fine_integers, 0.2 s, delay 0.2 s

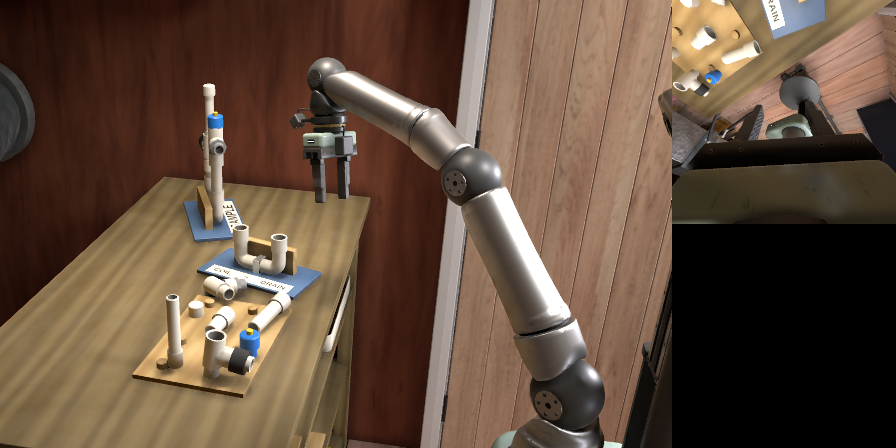R 478 -300 236, -12 25 -96, -52 -84 -15, 60. Base. Camera 296 1071 783, 11 -91 -40, -99 -14 4
47794,-29997,23554,-28160,7651,2663,6004,0,0,0

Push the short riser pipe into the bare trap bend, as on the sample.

51067,-26899,19679,-25702,11052,3817,6004,3,1,0
